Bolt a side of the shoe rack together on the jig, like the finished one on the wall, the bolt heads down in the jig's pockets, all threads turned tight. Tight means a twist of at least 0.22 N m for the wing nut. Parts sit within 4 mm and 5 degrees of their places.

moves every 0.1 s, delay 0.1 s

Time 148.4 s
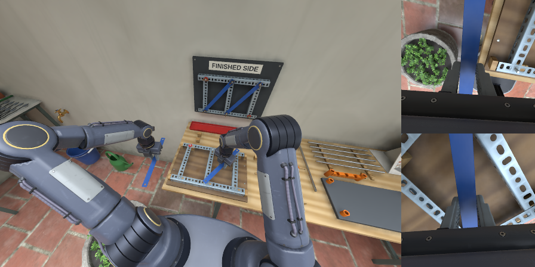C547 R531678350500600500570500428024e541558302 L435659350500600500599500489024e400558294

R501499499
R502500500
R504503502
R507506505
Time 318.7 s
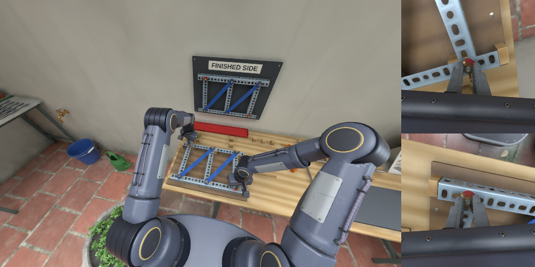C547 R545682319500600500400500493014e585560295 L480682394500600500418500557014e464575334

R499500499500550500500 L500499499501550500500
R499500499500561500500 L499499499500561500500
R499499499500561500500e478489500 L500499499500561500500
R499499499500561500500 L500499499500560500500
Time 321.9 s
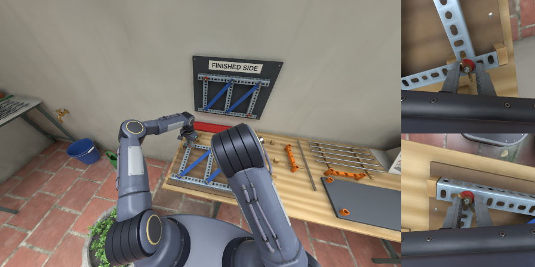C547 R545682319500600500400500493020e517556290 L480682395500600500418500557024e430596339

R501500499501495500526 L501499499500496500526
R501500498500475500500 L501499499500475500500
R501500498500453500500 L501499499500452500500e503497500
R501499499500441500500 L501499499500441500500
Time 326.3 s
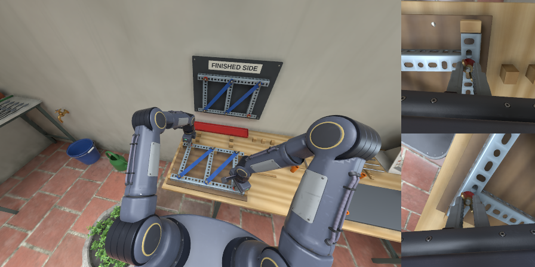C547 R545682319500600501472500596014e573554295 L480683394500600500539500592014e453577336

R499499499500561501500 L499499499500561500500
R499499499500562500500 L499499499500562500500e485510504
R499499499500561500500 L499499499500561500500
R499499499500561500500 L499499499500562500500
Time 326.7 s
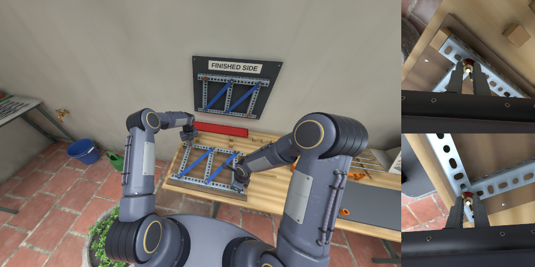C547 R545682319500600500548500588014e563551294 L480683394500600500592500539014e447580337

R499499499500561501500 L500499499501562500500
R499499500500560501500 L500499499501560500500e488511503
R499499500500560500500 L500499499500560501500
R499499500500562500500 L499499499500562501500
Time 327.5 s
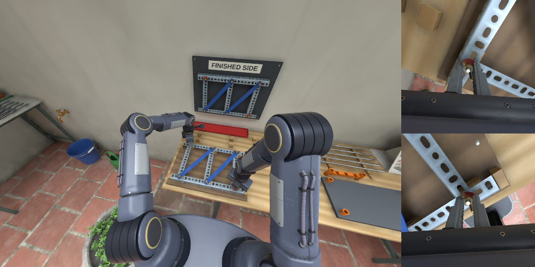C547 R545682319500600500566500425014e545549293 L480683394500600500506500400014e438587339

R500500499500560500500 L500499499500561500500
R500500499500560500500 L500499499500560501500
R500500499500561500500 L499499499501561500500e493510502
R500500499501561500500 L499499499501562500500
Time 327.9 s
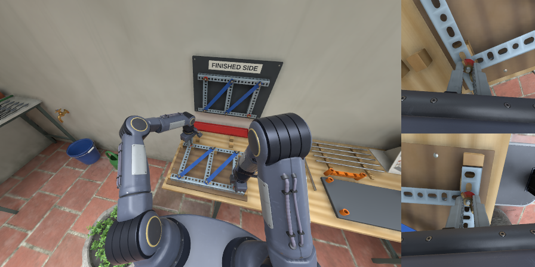C547 R545682319500600500483500401014e536550293 L480683394500600500426500433014e434591339

R500500499501561500500 L499499499500561500500
R500500499500561500500 L500499499500561501500e496512502
R500499499500561500500 L500499499500562501500
R499499499500557500510 L500499499500558500510
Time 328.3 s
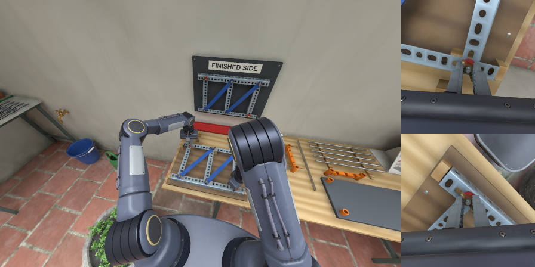C547 R545682319500600500412500452014e525553291 L480683394500600500401500517014e431595339

R499499499500536500506 L499499499500536500506
L499499499501513500500
hold
hold
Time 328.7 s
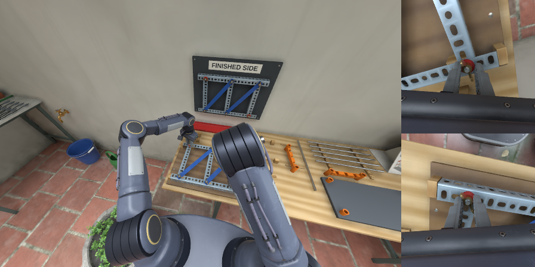C547 R545682319500600500400500493021e517556290 L480683394500600501418500557020e430597340

R501500499
R501500499500496500526 L501500499500496500526
R501500499500475500500 L501500499500475500500
R501500498500452500500 L501499499500452500500e505497501
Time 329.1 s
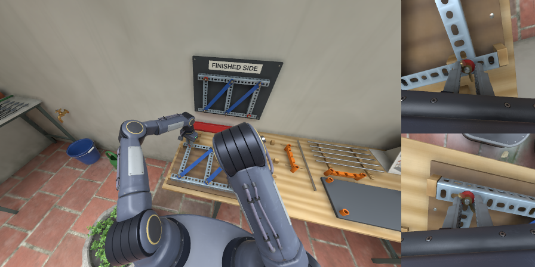C547 R545682319500600500401500486020e518556290 L480683394500600501414500552020e430597340

R501499499500442500500 L501498499500442500500
R501499499500440500500 L501499499500440500500
R500499499500439500500 L500499499500438500500
R500500499500439500500 L501498499500438500500e505494499
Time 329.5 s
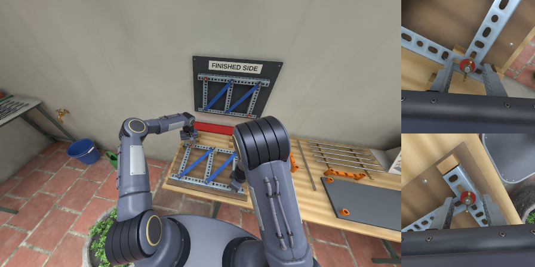C547 R545682319500600500445500416046e528552292 L480683395500600500405500469046e432594339

R500500499500440501500 L501498498500440500500
R501499499500440501500 L500499498500440500500
R501499499500440500500 L500499499500440500500
R500499499500440500500 L500499499500440500500
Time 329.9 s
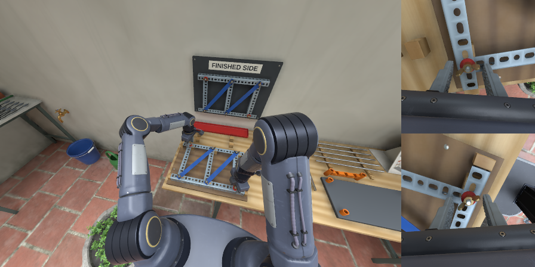C547 R545682319500600500532500405046e539550293 L480683394500600500465500406046e435590339

R500500499500441500500 L500499499500440500500e508494500
R501500499501440500460 L501499499500438500460
R501500499500440500460 L501499499500440500460
R500499499500444500460 L500499499500444500460
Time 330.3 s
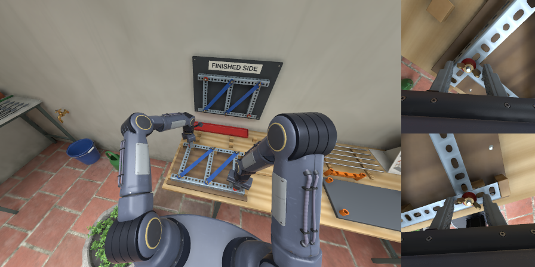C547 R545683319500600500593500464046e548549294 L480683394500600500550500414046e439587339

R500499499500464500461 L500499499500463500500
R500499498500487500500 L500499499500486500500
L500499499500498500463
hold
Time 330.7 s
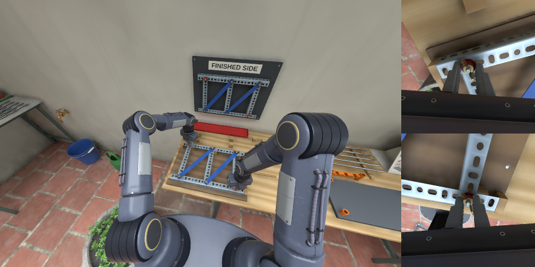C547 R545683319500600500600500508014e553550294 L480683394500600500582500443016e442584338

hold
R500499499
hold
hold
R500499499500521500500 L499499499500521500500
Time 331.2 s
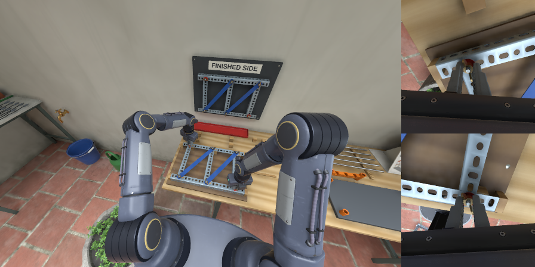C547 R545683319500600500600500507014e553550294 L480683394500600500582500443014e442584338

R500500499500543500500 L499499499500542500500e490509501
R499500499500551500500 L499499499501551500500
R499500499500551500500 L499499499501552500500
R499500499500552500500 L499499499500552500500
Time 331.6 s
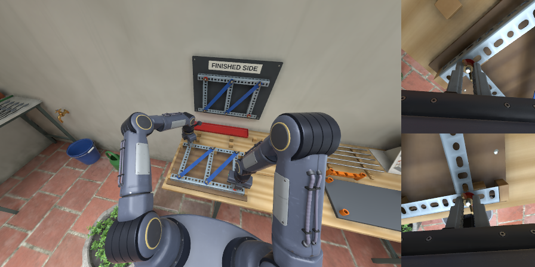C547 R545682319500600500595500468014e548549294 L480683394500600500554500416014e438587339

R499500499500552500500 L499499499500552501500
R499500499500552500500 L499499499500552500500
R499500499500552500500 L499499499500552500500e493511502
R499500499500552500500 L499499499500552500500
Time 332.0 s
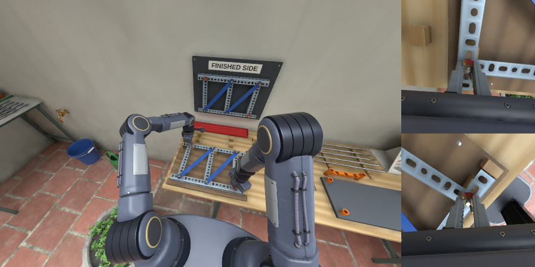C547 R545682319500600500538500407014e540550293 L480683394500600500472500404014e436589339

R499500499500552500500 L499499499501552500500
R499500499501553501500 L500500499501553500500
R499500500501549500500 L500500499501549501500e495510501
R499500500500531500500 L500500499500532501500
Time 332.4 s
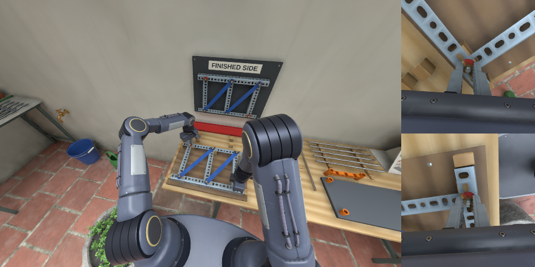C547 R545682319500600500463500407014e532551292 L480683394501600500414501450014e433593339

R499500499500512500500 L499500499500514500500
hold
hold
R499500499500501501513 L499499499500502500511
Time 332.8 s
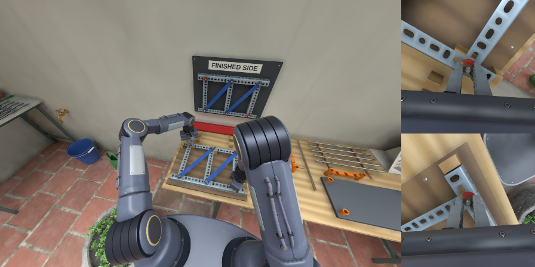C547 R545682319500600500440500420014e528552292 L480683395500600500403500475015e432594340

hold
hold
hold
hold
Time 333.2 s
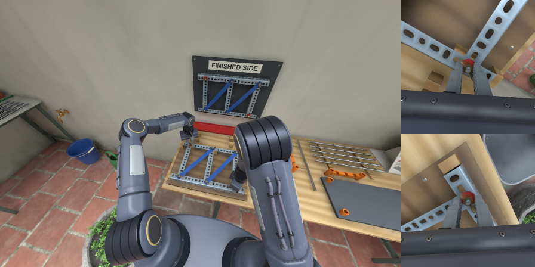C547 R545682319500600500439500421021e529552292 L480683395500600500403500476016e432594339

R501499499
R501497499 L502497499
R501485499 L501483499
R501471499500498500500 L500468498500497500500
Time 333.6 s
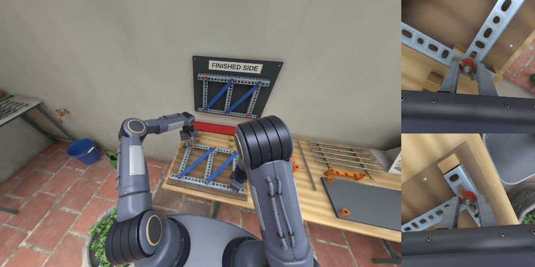C547 R545682319500600500439500421027e529551292 L480683395500600500403500477026e432594339

R507457498500487499500 L496455494500481500500
R515451497500474499500 L491452489500463500500
R532460497500463500500 L482461479500453500500
R548474497500457500500 L473473470500448500500e478464474
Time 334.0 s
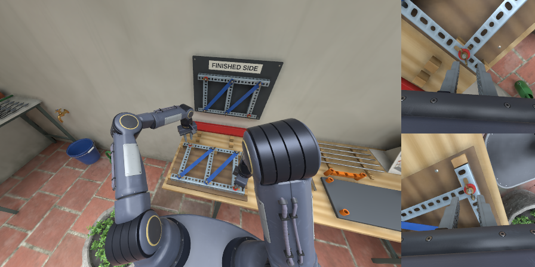C547 R548666319500600500455500411027e530542278 L478666393500600500413501451026e430583335

R558488496500455500500 L466486465499445500500e475467471
R562495496500454499500 L462495462499443500500e478468468
R563499496500454499500 L461499460499443500500e482469467
R560500495500455500500 L463499461500445500500e486471466
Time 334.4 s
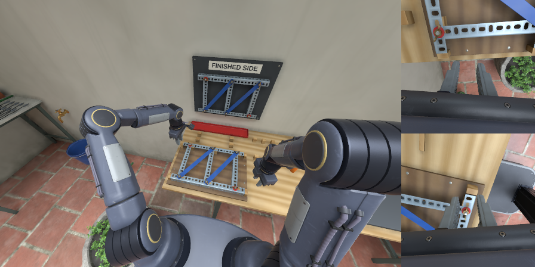C547 R571659318500600500519501402027e553537274 L464659379500600501474501403026e420567322

R558500496500455500500 L463499462500445500500
R554500496500455499500 L463500462499445500500
R546499497500454499500 L464500463499444500500
R533499498501458500500 L468499467500445500500
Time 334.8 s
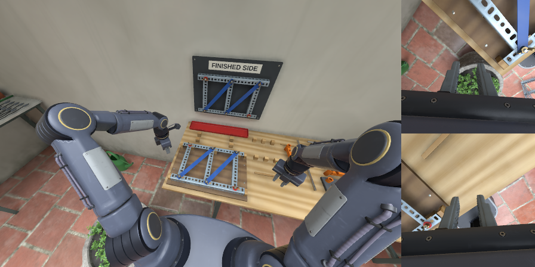C547 R595659316500600500576500435027e573539273 L447659363500600501553501415026e415555307

R519500498501472500500 L473499472500444500500
L480499480499448499500
L489500489499467499500
L496500496500487500500
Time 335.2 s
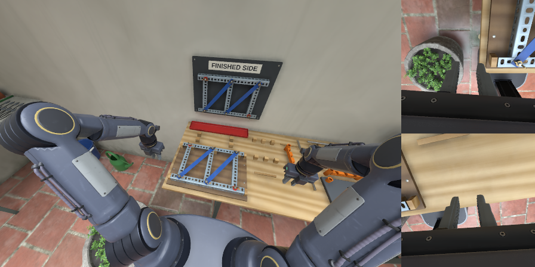C547 R604659316499600501595501470027e580541271 L437659352500600501595500470026e416547297

hold
R500499499 L500499499
hold
hold
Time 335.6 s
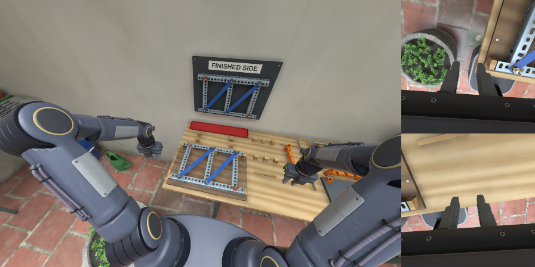C547 R604659316500600501595501470027e580541271 L435659351500600501600500490026e417547296

hold
hold
hold
hold
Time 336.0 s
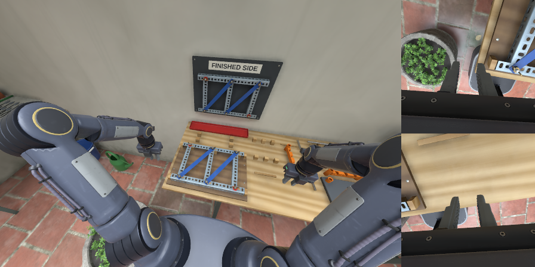C547 R604659316500600501595501470027e580541271 L435659351500600500599500490026e417547296

hold
hold
hold
hold
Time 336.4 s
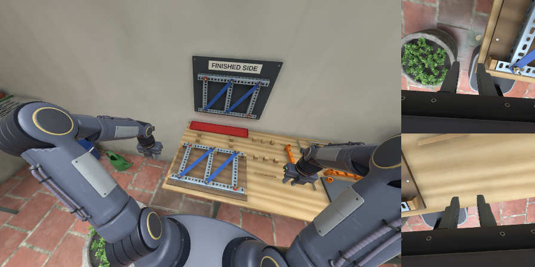C547 R604659316500600501595501470027e580541271 L435659351500600500599500490026e417547296

done
